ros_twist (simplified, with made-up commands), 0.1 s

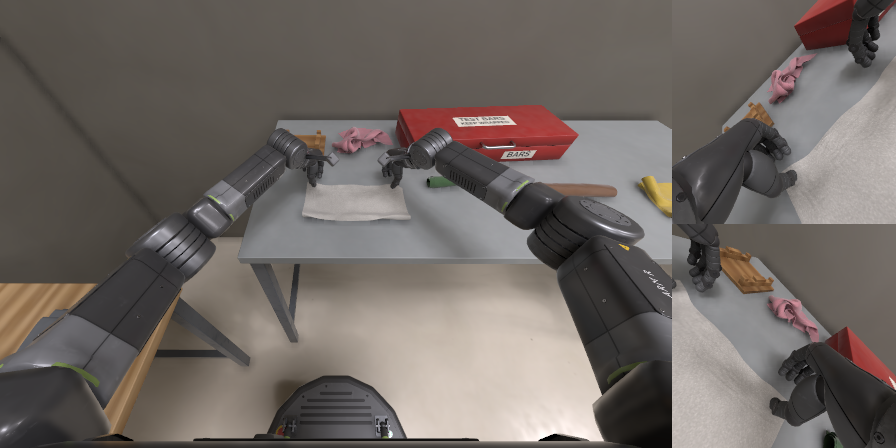R 687 -168 887, 9 2 -100, 96 26 10, 35, tips 15 22 124, 21 72 125, 4 72 125, -12 72 121, -28 74 109. L 691 62 885, 9 -3 -100, -96 26 -10, 23, tips 15 -28 125, 21 -66 125, 4 -66 125, -13 -66 122, -28 -68 109. Base. Head 0 49. Camera 86 -1 1396, 64 0 -77, 0 -100 0

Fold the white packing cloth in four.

right_twist: {linear: {x: 0.038, y: 0.003, z: 0.006}, angular: {x: 0.03, y: -0.20, z: 0.01}}
right_gripper: {position: 0.041}
right_thumb: {thumb_x: 0.000, thumb_y: 0.021, thumb_z: 0.000}
right_index: {index_x: 0.000, index_y: -0.027, index_z: 0.000}
right_middle: {middle_x: 0.000, middle_y: -0.029, middle_z: 0.000}
right_ring: {ring_x: 0.000, ring_y: -0.029, ring_z: 0.000}
right_little: {little_x: 0.000, little_y: -0.027, little_z: 0.000}
left_twist: {linear: {x: 0.035, y: 0.000, z: 0.013}, angular: {x: 0.00, y: -0.16, z: 0.01}}
left_gripper: {position: 0.027}
left_thumb: {thumb_x: 0.000, thumb_y: 0.000, thumb_z: 0.000}
left_index: {index_x: 0.000, index_y: 0.000, index_z: 0.000}
left_middle: {middle_x: 0.000, middle_y: 0.000, middle_z: 0.000}
left_ring: {ring_x: 0.000, ring_y: 0.000, ring_z: 0.000}
left_little: {little_x: 0.000, little_y: 0.000, little_z: 0.000}
cmd_vel: {linear: {x: 0.000, y: 0.000}, angular: {z: 0.00}}
head: {pan: 0.00, tilt: 0.00}
